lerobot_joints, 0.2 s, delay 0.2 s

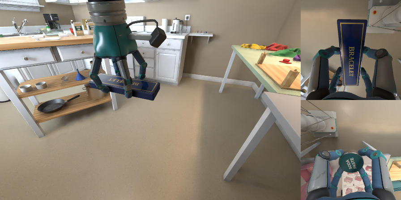R joints 94 46 -61 115 -81 99 -46, 381 -106 1146, 14 0 -99, 70 -70 10, 52, tips 0 -32 123, 33 0 123, 0 33 123, -32 0 123. L joints 69 55 -66 125 -104 91 -53, 387 189 985, 14 1 -99, -70 -71 -11, 66, tips 0 41 123, 37 0 123, 0 -38 123, -40 0 123. Torso joints 499. Base. Head 21 33. Camera 160 32 1113, 78 30 -55, 36 -93 0
{"right_j1.pos": 94.1, "right_j2.pos": 46.4, "right_j3.pos": -61.1, "right_j4.pos": 115.0, "right_j5.pos": -81.1, "right_j6.pos": 98.8, "right_j7.pos": -45.8, "right_grip.pos": 41, "right_thumb_x.pos": 0.0, "right_thumb_y.pos": -31.6, "right_thumb_z.pos": 122.9, "right_index_x.pos": 32.7, "right_index_y.pos": 0.0, "right_index_z.pos": 123.1, "right_middle_x.pos": 0.0, "right_middle_y.pos": 33.4, "right_middle_z.pos": 123.0, "right_ring_x.pos": -32.4, "right_ring_y.pos": 0.0, "right_ring_z.pos": 123.0, "left_j1.pos": 68.6, "left_j2.pos": 55.1, "left_j3.pos": -65.7, "left_j4.pos": 124.8, "left_j5.pos": -104.3, "left_j6.pos": 90.7, "left_j7.pos": -52.6, "left_grip.pos": 52, "left_thumb_x.pos": 0.0, "left_thumb_y.pos": 41.3, "left_thumb_z.pos": 122.9, "left_index_x.pos": 37.3, "left_index_y.pos": 0.0, "left_index_z.pos": 122.7, "left_middle_x.pos": 0.0, "left_middle_y.pos": -38.1, "left_middle_z.pos": 122.9, "left_ring_x.pos": -40.4, "left_ring_y.pos": 0.0, "left_ring_z.pos": 122.9, "t1.pos": 498.8, "forward.pos": 0.0, "left.pos": 0.0, "turn_left.pos": 0.0, "pan.pos": 20.9, "tilt.pos": 33.0}

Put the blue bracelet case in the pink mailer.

{"right_j1.pos": 94.1, "right_j2.pos": 46.5, "right_j3.pos": -61.1, "right_j4.pos": 115.0, "right_j5.pos": -81.1, "right_j6.pos": 98.8, "right_j7.pos": -45.9, "right_grip.pos": 29, "right_thumb_x.pos": 0.0, "right_thumb_y.pos": -19.4, "right_thumb_z.pos": 119.4, "right_index_x.pos": 14.9, "right_index_y.pos": -1.0, "right_index_z.pos": 117.8, "right_middle_x.pos": 4.0, "right_middle_y.pos": 17.4, "right_middle_z.pos": 118.0, "right_ring_x.pos": -17.3, "right_ring_y.pos": -1.0, "right_ring_z.pos": 118.9, "left_j1.pos": 68.6, "left_j2.pos": 55.1, "left_j3.pos": -65.7, "left_j4.pos": 124.8, "left_j5.pos": -104.2, "left_j6.pos": 90.7, "left_j7.pos": -52.6, "left_grip.pos": 41, "left_thumb_x.pos": 0.0, "left_thumb_y.pos": 29.5, "left_thumb_z.pos": 120.8, "left_index_x.pos": 22.2, "left_index_y.pos": 3.0, "left_index_z.pos": 118.8, "left_middle_x.pos": -3.0, "left_middle_y.pos": -23.1, "left_middle_z.pos": 119.4, "left_ring_x.pos": -22.6, "left_ring_y.pos": 3.0, "left_ring_z.pos": 118.8, "t1.pos": 498.8, "forward.pos": -46.7, "left.pos": -0.5, "turn_left.pos": 0.4, "pan.pos": 20.9, "tilt.pos": 33.0}
